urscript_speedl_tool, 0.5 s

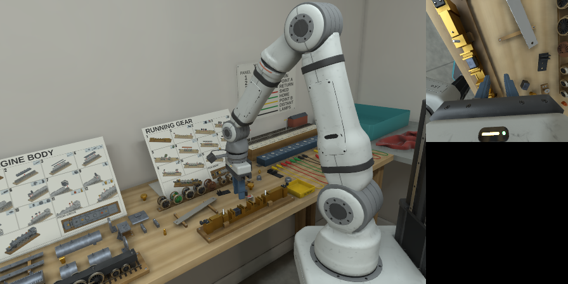R 49 476 827, 0 100 -1, -32 1 95, 31. Base. Camera 1403, -3 33 94, 100 9 0

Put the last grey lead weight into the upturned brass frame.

speedl(in_tool([-0.092, 0.148, 0.049, -0.01, -0.01, 0.62]), a=5)
rq_move(184)
set_base([0.000, 0.000, 0.000])
